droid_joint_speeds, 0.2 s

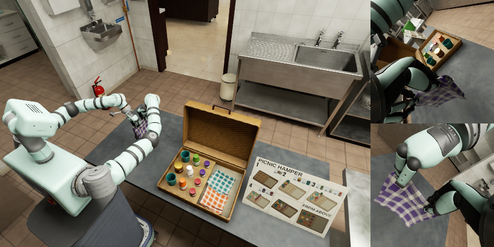R joints 77 21 -47 50 121 -91 -29, 573 -3 1063, 1 0 -100, -2 100 0, 0, tips 13 28 105, 19 41 105, 3 42 106. L joints 74 36 -60 83 119 -76 -12, 491 -3 1064, 0 0 -100, -2 100 0, 0, tips 13 -30 105, 19 -42 105, 3 -42 106. Torso joints 337. Base. Camera -125 -732 1944, 62 36 -70, 47 -88 -5

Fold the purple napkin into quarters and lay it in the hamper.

[-0.04, -0.11, 0.20, -0.14, -0.12, -0.13, -0.02, 1.00, 0.000, 0.000, 0.000, 0.000, 0.000, 0.000, 0.000, 0.000, 0.000, -0.05, -0.04, 0.05, -0.05, -0.02, -0.05, -0.01, 1.00, 0.000, 0.000, 0.000, 0.000, 0.000, 0.000, 0.000, 0.000, 0.000, 0.029, 0.000, 0.000, 0.00]
